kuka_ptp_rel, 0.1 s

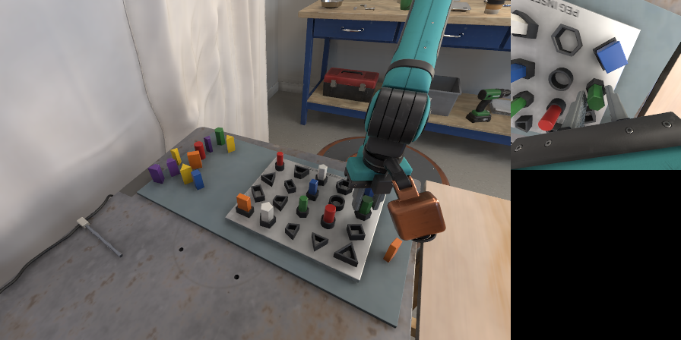R joints -8 -3 121 0 62 -28, 577 75 792, 0 0 -100, -60 80 0, 32. Camera 1021 135 1244, -58 -49 -65, -61 79 -6

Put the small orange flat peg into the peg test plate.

PTP_REL {A1 -0.01, A2 -0.10, A3 -0.33, A4 0.00, A5 0.42, A6 0.01}
